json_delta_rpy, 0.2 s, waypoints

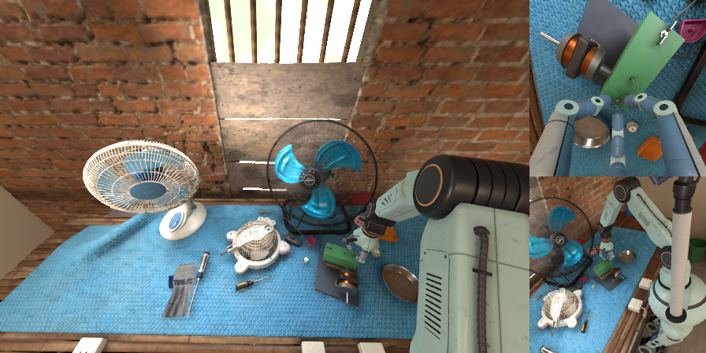R 456 -173 865, -1 0 -100, 95 -33 0, 23, tips 0 -20 145, 16 9 145, -17 10 145. Base. Camera 57 211 1569, 80 1 -60, 1 -100 0

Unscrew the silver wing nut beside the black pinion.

{"arm": {"position": {"x": -0.2, "y": 0.0, "z": -8.1}, "rotation": {"roll": 0.2, "pitch": 0.0, "yaw": 0.4}, "grip": 0.12, "thumb": {"thumb_x": 0.0, "thumb_y": 0.6, "thumb_z": -0.3}, "index": {"index_x": -1.1, "index_y": -0.8, "index_z": -0.5}, "middle": {"middle_x": 1.1, "middle_y": -0.5, "middle_z": -0.5}}}
